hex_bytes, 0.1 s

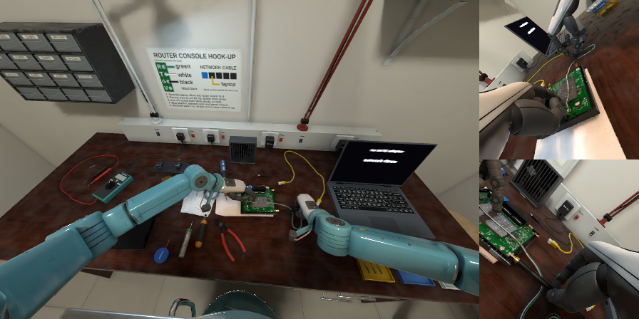R 219 573 273, 2 98 20, 6 -20 98, 0, tips 15 39 124, 16 56 125, 7 44 72. L -3 578 327, 14 99 4, -94 15 -30, 0, tips 33 -78 95, 29 -110 122, 5 -40 64. Base. Head 3 47. Camera 1343, 0 73 69, 100 0 0

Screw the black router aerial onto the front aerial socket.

7F88108069D47FD801FFF8008008008008008008008017F0800800800800800800FFF800800800800800800800800800800800800800800
